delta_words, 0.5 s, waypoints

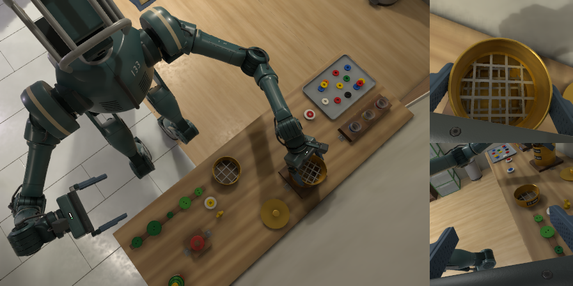R -274 776 70, 79 36 50, 50 9 -86, 110. L 330 953 178, 50 73 -47, -67 -2 -74, 104. Base. Camera 1047, 0 96 28, 100 0 0

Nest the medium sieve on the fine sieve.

R right 0 L down 1 tipaway 0 open 6 B500500500
